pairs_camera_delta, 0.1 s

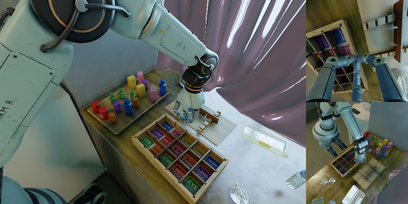R 129 64 647, -3 73 68, 99 9 -5, 1, tips 0 -10 143, 7 3 142, -7 3 142. Base. Camera 573, -3 -73 -68

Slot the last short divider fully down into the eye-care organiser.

position x=+30 y=-21 z=+21 rotation rx=-0.2 ry=-10.3 rz=-11.0 grip=+15 thumb thumb_x=+0 thumb_y=-6 thumb_z=+4 index index_x=+7 index_y=+5 index_z=+5 middle middle_x=-7 middle_y=+5 middle_z=+5 | base forward=+0 left=+0 turn_left=+0.0
